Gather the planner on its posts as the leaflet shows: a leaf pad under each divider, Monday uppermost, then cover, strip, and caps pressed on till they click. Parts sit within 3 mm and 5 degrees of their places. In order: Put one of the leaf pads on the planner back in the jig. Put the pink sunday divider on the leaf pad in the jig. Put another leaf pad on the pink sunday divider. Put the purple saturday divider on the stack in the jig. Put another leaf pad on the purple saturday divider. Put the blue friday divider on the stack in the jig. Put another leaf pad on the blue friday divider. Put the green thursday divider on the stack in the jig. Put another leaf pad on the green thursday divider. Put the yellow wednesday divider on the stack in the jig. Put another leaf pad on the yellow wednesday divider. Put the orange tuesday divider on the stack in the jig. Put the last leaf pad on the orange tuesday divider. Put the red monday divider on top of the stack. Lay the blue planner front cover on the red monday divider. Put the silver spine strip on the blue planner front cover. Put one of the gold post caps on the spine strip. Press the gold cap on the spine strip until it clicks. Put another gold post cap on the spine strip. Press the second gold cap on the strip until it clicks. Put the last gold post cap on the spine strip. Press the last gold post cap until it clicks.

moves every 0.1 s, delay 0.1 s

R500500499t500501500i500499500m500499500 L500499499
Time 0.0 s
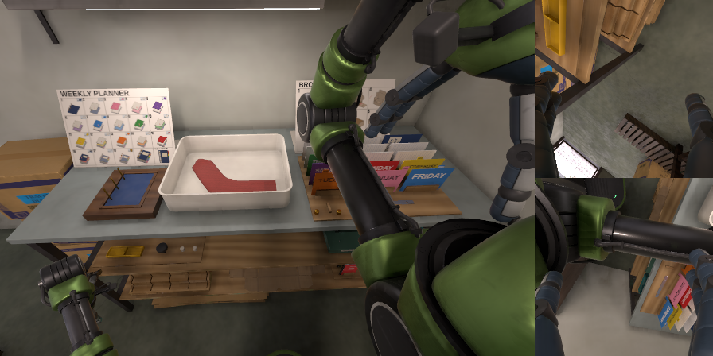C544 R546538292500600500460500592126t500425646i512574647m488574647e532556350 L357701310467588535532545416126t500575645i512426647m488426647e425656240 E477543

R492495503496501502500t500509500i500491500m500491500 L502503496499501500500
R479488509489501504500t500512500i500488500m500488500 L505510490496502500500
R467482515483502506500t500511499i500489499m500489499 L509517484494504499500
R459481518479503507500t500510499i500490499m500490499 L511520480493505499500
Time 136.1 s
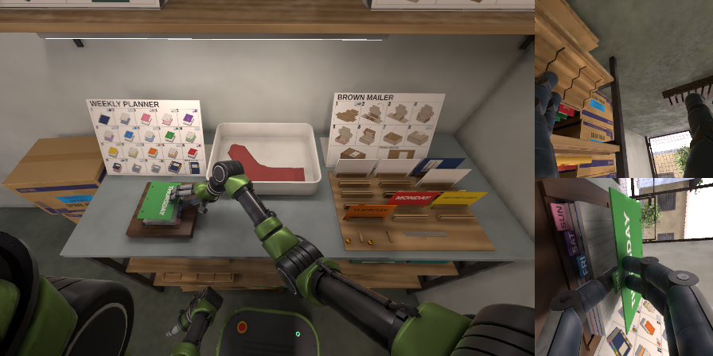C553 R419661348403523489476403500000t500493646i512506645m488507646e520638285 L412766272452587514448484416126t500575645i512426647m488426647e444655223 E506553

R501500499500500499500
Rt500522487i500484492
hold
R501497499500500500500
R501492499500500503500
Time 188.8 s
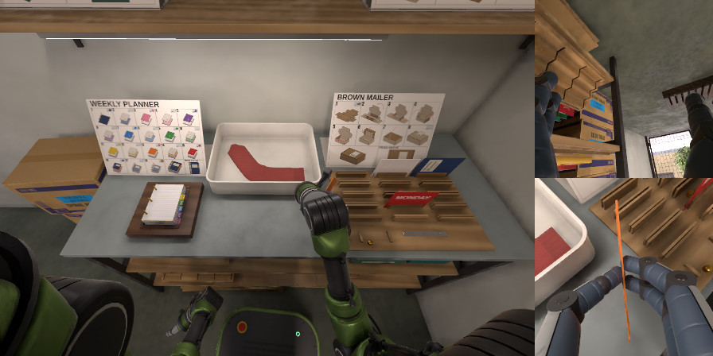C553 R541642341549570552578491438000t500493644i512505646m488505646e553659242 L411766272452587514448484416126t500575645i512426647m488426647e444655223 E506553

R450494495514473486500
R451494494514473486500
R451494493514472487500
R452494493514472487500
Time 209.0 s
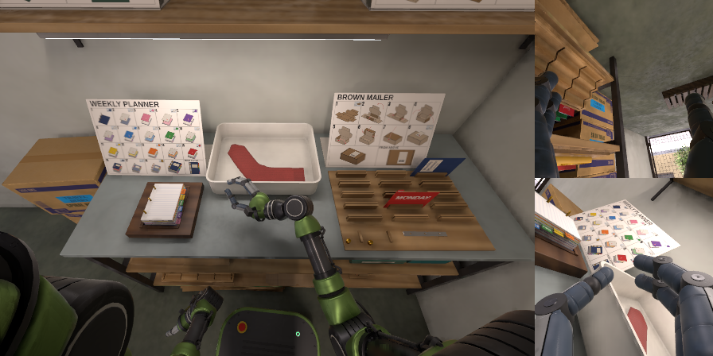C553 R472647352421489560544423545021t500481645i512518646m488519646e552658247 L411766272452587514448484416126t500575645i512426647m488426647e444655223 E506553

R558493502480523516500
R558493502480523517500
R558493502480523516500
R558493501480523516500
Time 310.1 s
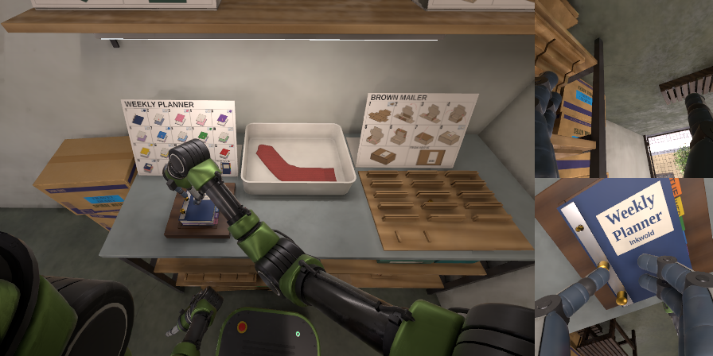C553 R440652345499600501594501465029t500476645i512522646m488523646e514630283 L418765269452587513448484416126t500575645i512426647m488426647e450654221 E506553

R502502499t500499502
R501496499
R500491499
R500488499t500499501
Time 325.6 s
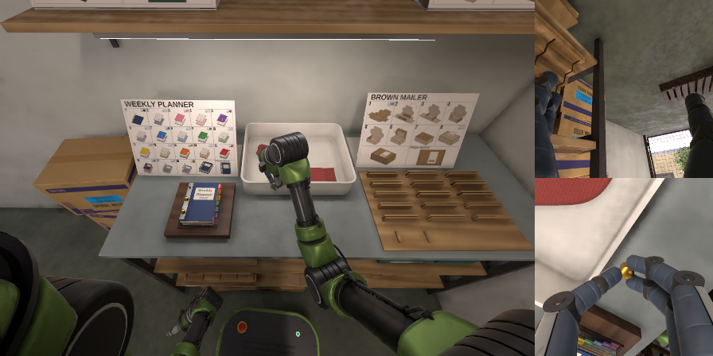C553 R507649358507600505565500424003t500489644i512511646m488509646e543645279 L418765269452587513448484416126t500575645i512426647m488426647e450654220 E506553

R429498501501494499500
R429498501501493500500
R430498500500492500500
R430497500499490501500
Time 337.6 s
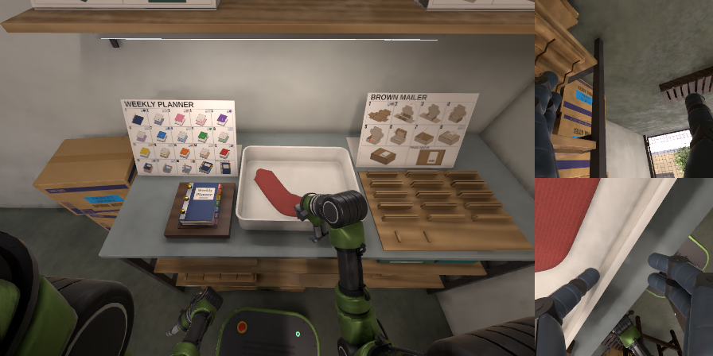C553 R537661321499600500557500418050t500466646i512533646m488532647e561657240 L417765269452587513448484416126t500575645i512426647m488426647e450654221 E506553

hold
Rt500501500
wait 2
R500498501t500491500i500509500m500509500
R500495503t500480500i500517500m500518500
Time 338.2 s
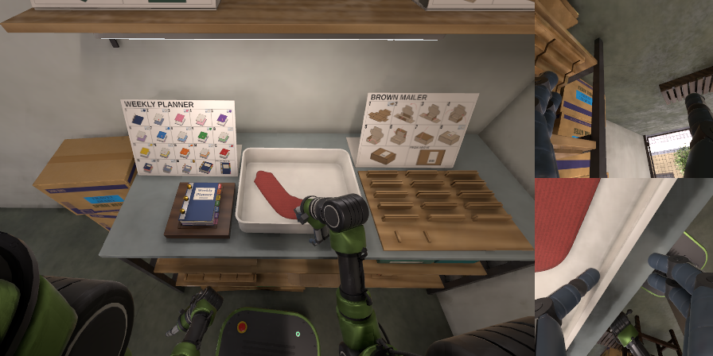C553 R537661319499600500557500418049t500466645i512533646m488532647e561657238 L417765269452587513448484416126t500575645i512426647m488426647e450654221 E506553

R500486504t500481500i500516500
R500476504t500490500
R500465506501500500500t500498500
R500457512503500500500t500501500
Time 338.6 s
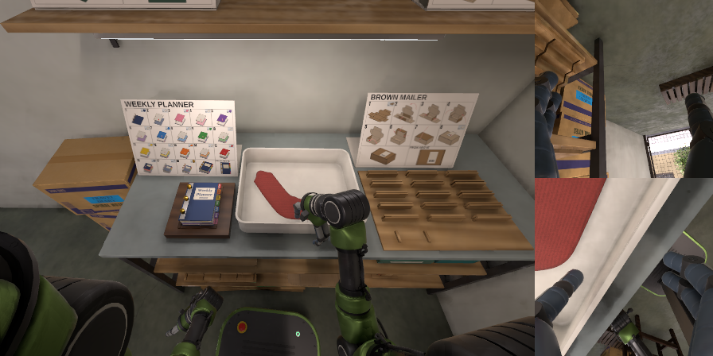C553 R537657321499600500557500418084t500447645i512549647m488549647e560657242 L417765269452587513448484416126t500575645i512426647m488426647e450654221 E506553

R501455523506500500500
R501456533508500500500
R501460538509500499500
R500463538510500499500
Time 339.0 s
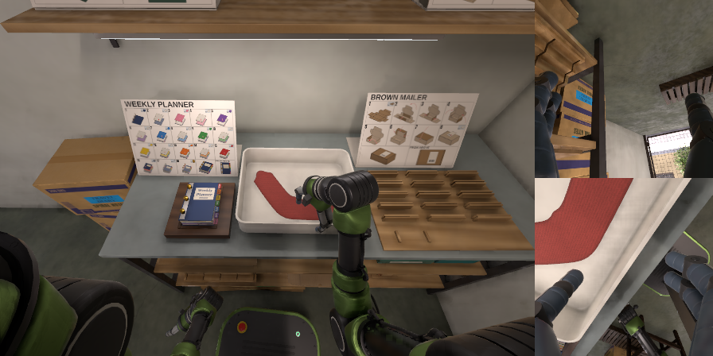C553 R537643327499600505557505418085t500448645i512550647m488550647e558655256 L418765269452587513448484416126t500575645i512426647m488426647e450654221 E506553

R500468534509500500500
R500473527507500500500
R500482517505500500500
hold
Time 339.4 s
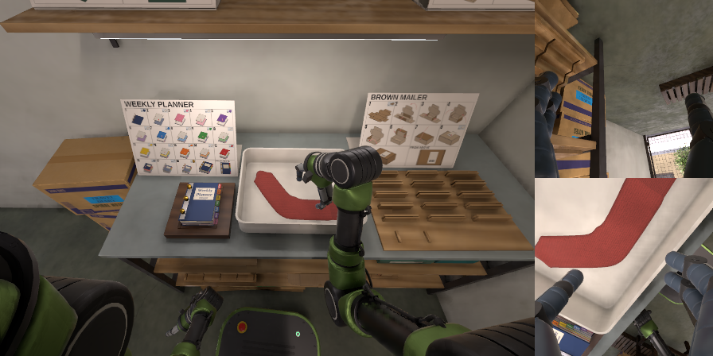C553 R537632339500599515557513419085t500448645i512550647m488550647e556651270 L418765269452587513448484416126t500575645i512426647m488426647e450654221 E506553

hold
hold
hold
hold
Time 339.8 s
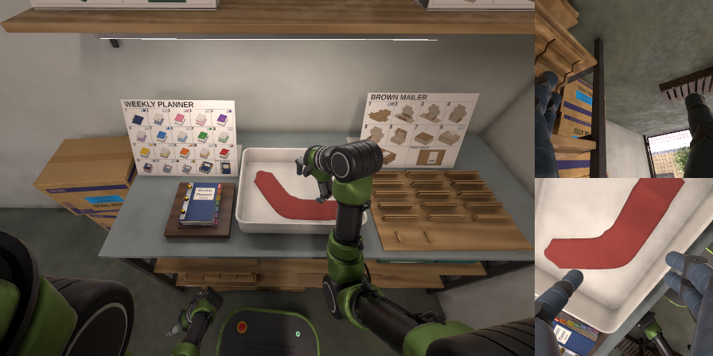C553 R537630342500598517557514419085t500448645i512550647m488550647e555650272 L418765269452587513448484416126t500575645i512426647m488426647e450654221 E506553

hold
hold
hold
hold
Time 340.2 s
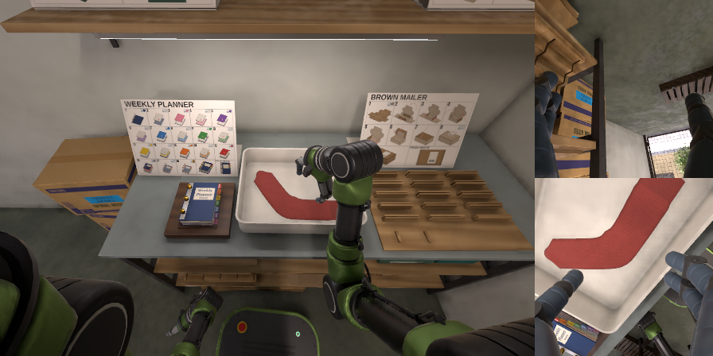C553 R537630342500598518557514419085t500448645i512550647m488550647e555650272 L418765269452587513448484416126t500575645i512426647m488426647e450654221 E506553

hold
hold
hold
hold
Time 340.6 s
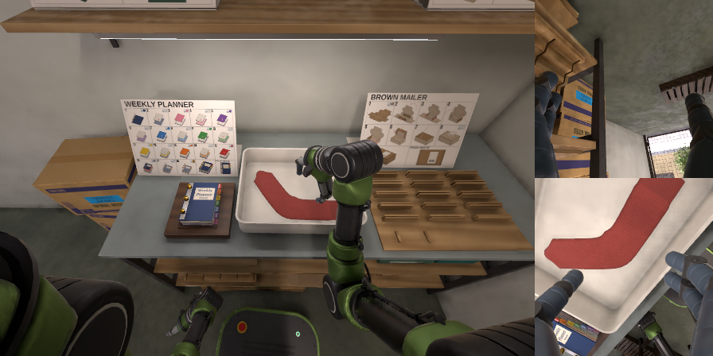C553 R537630342500598518557514419085t500448645i512550647m488550647e555650272 L418765269452587513448484416126t500575645i512426647m488426647e450654221 E506553

done
